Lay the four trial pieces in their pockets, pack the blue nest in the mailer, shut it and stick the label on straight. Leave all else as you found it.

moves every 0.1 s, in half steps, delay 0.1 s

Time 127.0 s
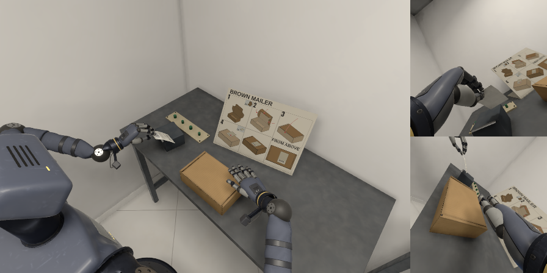C546 R532693361488594533459465584027t556604574i526643597m504649607r482645597l460623585e533674252 L437672422571550549460587470000t515459624i521448625m504448625r488450621l472450610e319645396

L597504443504492496500e624552555
L598504445504492496500e634550544
L599502446503494497500e636550529
L597504446502494496500e634552512
Rm500499500 L595504444503492495500e636548499
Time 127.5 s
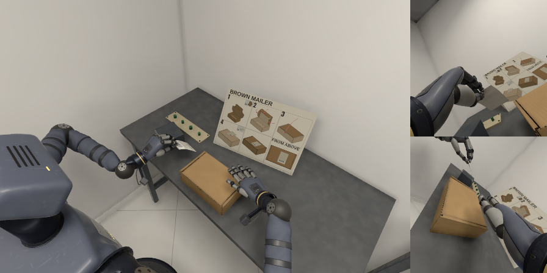C546 R532693361488594533459466584028t556604574i526643597m504651606r482645597l460623585e533674252 L466673406569546556465589470000t515459624i521448625m504448625r488450621l472450610e353659409

L597504443504492496500e635544486
Rm500504495 L598502445503492497500e630538475
L598502445503492497500e624534464
R500500500 L595502444503492497500e619528456
L573502456503494497500e589518461
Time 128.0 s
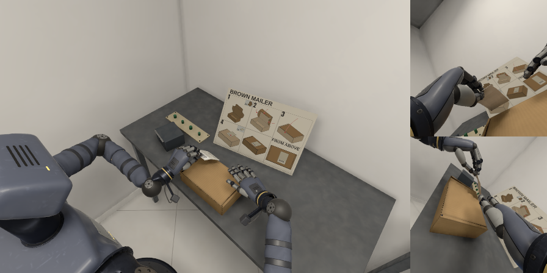C546 R532693361488594533459466584027t556604574i526643597m504649608r482645597l460623585e533674252 L490674393566542562470591470000t515459624i521448625m504448625r488450621l472450610e389671404

Rm500499500 L535500479e541506480
Rm500503496 Le507500496
L496500501499502499500
hold
hold
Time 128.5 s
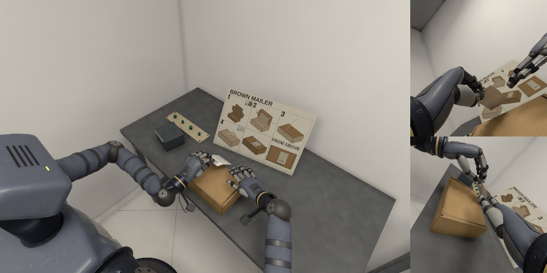C546 R532693361488594533459466584027t556604574i526643597m504650607r482645597l460623585e533674252 L502674386565540565472591471000t515459624i521448625m504448625r488450621l472450610e400673398

L490504471
L477510448
Rm500499500 L477524453501502499500e504522486
Rm500503496 L484538476503500497500e499518490
L492546491503500497500e495520488
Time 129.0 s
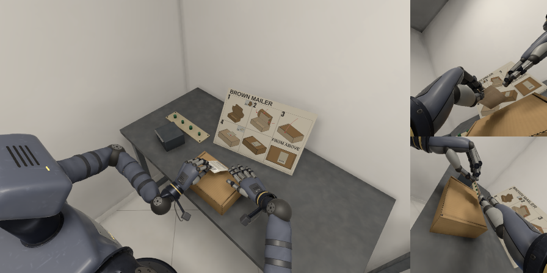C546 R532693361488594533459465584027t556604574i526643597m504649607r482645597l460623585e533674252 L498677378566540564473592471000t515459624i521448625m504448625r488450621l472450610e401677396

L495544494e495520488
L495538494e496516490
L493532493t501491497i499506498m500504498l500501500
L493528493
L493528493499500501500
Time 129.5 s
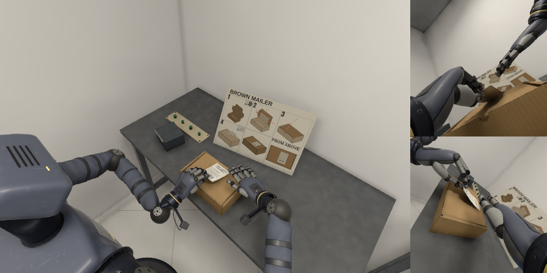C546 R532693361488594533459465584028t556604574i526643597m504650606r482645597l460623585e533674252 L497687376566538565474592472000t515459624i521448625m504448625r488450621l472450610e400681393

L496516496
hold
hold
R478522512500492500500 L496500496500498500500
R458542522500486500500 L493500493
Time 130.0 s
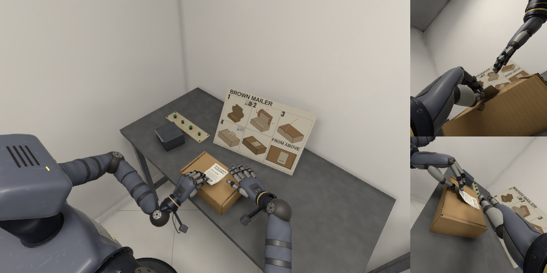C546 R532693361488594533459465584028t556604574i526643597m504650606r482645597l460623585e533674252 L496691375566539564473592472000t515459624i521448625m503448625r488450621l472451610e399683392

R449552527499482501500
R452550524500484500500 L497500500
R465542518500488500500
R481532509500494500500
R493526504
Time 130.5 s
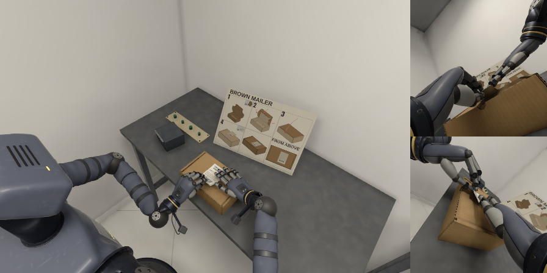C546 R521705367484594530448466578028t556604574i526643597m504650606r482645597l460623585e530682259 L495691374565539565474592472000t515459624i521448625m503448625r488450621l472451610e399684392

R497524500
R499524499m500503496
R499526499i501501500m500498502 Lt501493498i500504498m501503499
R497522500i501501500m500500499 L500496500497500503500t500498499i500501499m500501499
Ri501499502m500496503 L500494500496500504500t500501500i500499500m500499500r500499500l500499500
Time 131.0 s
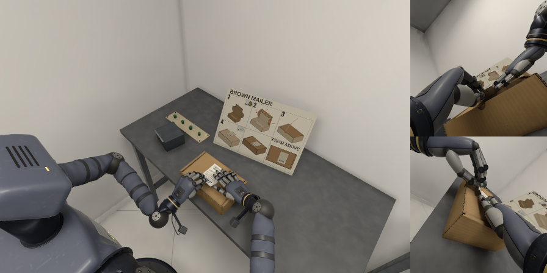C546 R520710368483593533448463577031t556604574i526646594m504655601r482646596l460623585e528684259 L495691374565539565474592472000t515460624i521448625m504448625r488450621l472451610e399684392

Ri501497504m501499500r500498502 L500494500494500505500t500502500i500498500m500498500r500497500l500497500
Rm501498500 L500494500494500505500t500503499i500496500m500496500r500496500l500496500
R499512499492498497500m500496503r501498503 L500492500494500505500t500503499i500495500m500495500r500495500l500495500
R499512499i501496505m500497501 L499494499494500505500t500505500i500493501m500493501r500491500l500487500
Rm500498500r501496504 L496496498t500505500m500494500l500493500e503494503
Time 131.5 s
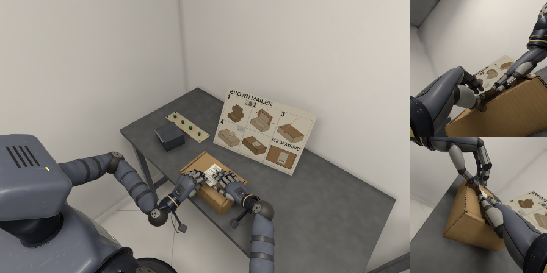C546 R520711368482593533448462577033t556604574i527647593m505656598r482647595l460623585e527685259 L495690374563545563469589467006t515466624i521444624m504444625r488446621l472447609e399683392

Ri500495506m500497502r500496505 L495498497i500496501r500495501l500493500
Ri500495506m500496503 L495498494i500498500
Ri499494507m500496505r500495506 L495498494r500499500
Ri499494507r500497504 L493496493t499498499
Ri499493508m500496506 L493496493t499497499
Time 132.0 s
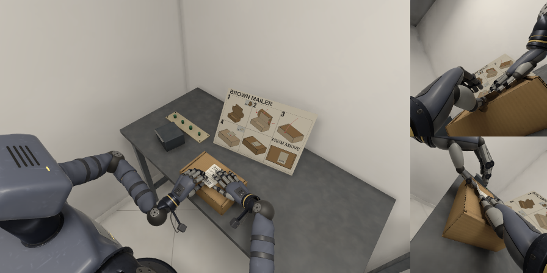C546 R520711368482593533447463576031t556604574i528646594m505654597r483647595l460623585e527685259 L494690374563547562468588466019t515473625i521438625m504438625r488438622l472436610e399683392

Ri499493508r499497504 L493498493t499496499
Rm500496506r499495505 L492498491t499495499
Ri498492508m499496506r499494506 L492498491t500495499
Rr500496504 L495500494
Ri499492507m500495506r500495504 L493500493t500499500
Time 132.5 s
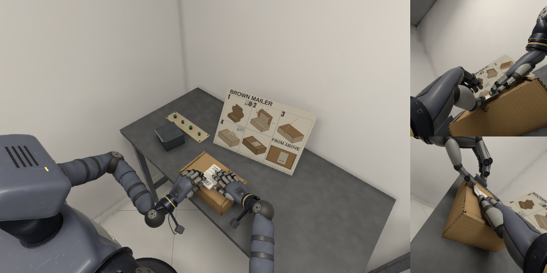C546 R519710368482593533447462576030t556604574i527644596m504654600r482645597l460623585e527685259 L493689372563546562468589466015t515469624i521438625m504438625r488438621l472436610e399683392

Ri499493507m500495506 L487496485e492516491
Ri499492508r500495505 L479490479e485528484
Ri499494507m500495507r500497503 L479488479e483530481
Ri499493507 L488492487e488518487
Ri499492508r501497504 L497498497
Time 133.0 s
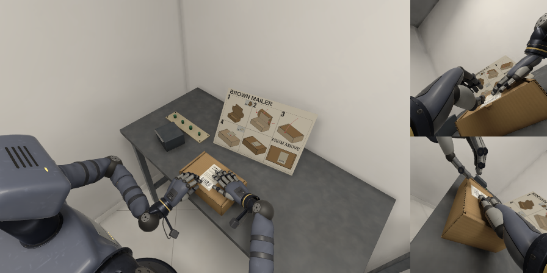C546 R519710368482592533447462576030t556604574i527643596m504654601r482644597l460623585e527685259 L488687367563547562468588466014t515468624i521438625m504438625r488438621l472436610e396688389

Rm500494507r501497503
Ri499492509m500491509r501497504
Rr501496505
Ri499493508m500492508r501497504
Ri499493507m500495505r501496504 L503502503
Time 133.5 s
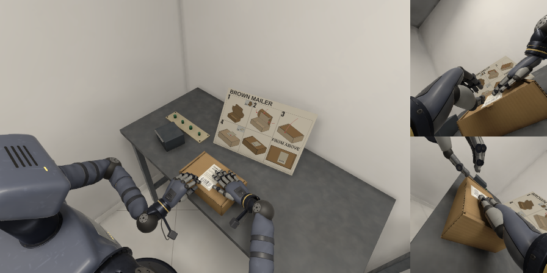C546 R519710368482592534447462576029t556604574i527643598m504653602r482644598l460623585e527685259 L487687367563547562468588466014t515468624i521438625m504438625r488438621l472436610e395689389

Ri499494506r501497503 L505502503
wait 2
L501502501
Ri498494506
R503506497 L493502493499500501500
R503484497m500494506 L480500478494500505500e485528481
